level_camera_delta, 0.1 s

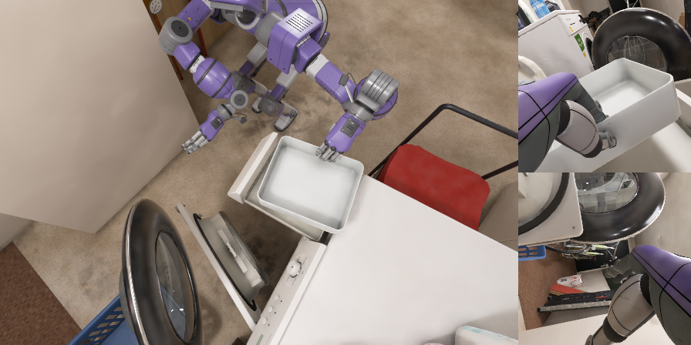R -265 991 469, -82 55 -14, -14 -43 -89, 96, tips 15 -12 123, 21 106 124, 4 106 125, -13 107 122. L 158 765 321, -30 94 -13, 48 27 84, 0, tips 16 -37 124, 21 -50 126, 5 -49 123, -12 -46 121. Camera 1691, -2 95 32, 100 2 0

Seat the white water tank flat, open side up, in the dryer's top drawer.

R500500500t500500500i500500500m500500500r500500500 L497521513500515500500t503465482i497524488m499504497r501505497
